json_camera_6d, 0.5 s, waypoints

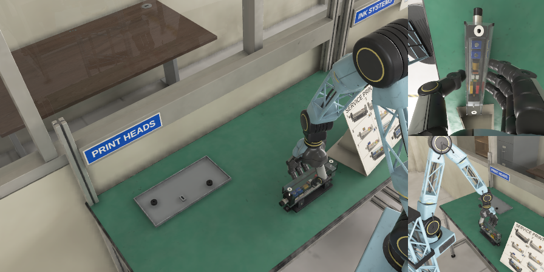R 376 148 1508, 7 72 69, -59 -53 61, 42, tips 0 -33 175, 30 32 178, 0 32 178, -30 32 178. Base. Camera 1279, -8 -73 -68
{"arm": {"position": [0.376, 0.148, 1.508], "rotation": [-0.806, 0.449, -0.385, -0.587, -0.532, 0.610], "gripper": 0.042, "thumb": [0.000, -0.033, 0.175], "index": [0.030, 0.032, 0.178], "middle": [0.000, 0.032, 0.178], "ring": [-0.030, 0.032, 0.178]}, "base": [0.000, 0.000, 0.000]}

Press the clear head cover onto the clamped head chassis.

{"arm": {"position": [0.377, 0.163, 1.521], "rotation": [-0.808, 0.447, -0.384, -0.586, -0.542, 0.602], "gripper": 0.027, "thumb": [0.000, -0.015, 0.170], "index": [0.030, 0.022, 0.176], "middle": [0.000, 0.023, 0.175], "ring": [-0.030, 0.022, 0.176]}, "base": [0.000, 0.000, 0.000]}
